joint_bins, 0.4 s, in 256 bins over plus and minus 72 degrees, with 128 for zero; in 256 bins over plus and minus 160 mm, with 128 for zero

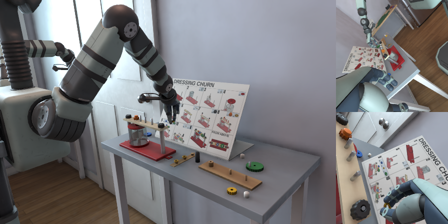R joints 153 21 11 116 2 -4 -37, 518 -164 143, 5 3 -100, 87 49 6, 9, tips 13 29 104, 20 50 105, 5 52 105, -8 35 47. L joints 168 46 1 89 32 -73 -122, 423 378 230, 0 1 -100, -16 99 0, 35, tips 13 -15 104, 20 -63 105, 5 -63 105, -8 -34 56. Torso joints 680. Base. Camera -184 -902 469, 66 70 -27, 72 -69 -7

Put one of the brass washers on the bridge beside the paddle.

140 102 152 135 149 131 181 0 128 128 128 128 130 128 128 127 127 128 128 128 128 128 128 128 128 128 128 112 128 128 128 128 128 128 128 128 128 128 128 128 128 128 128 128
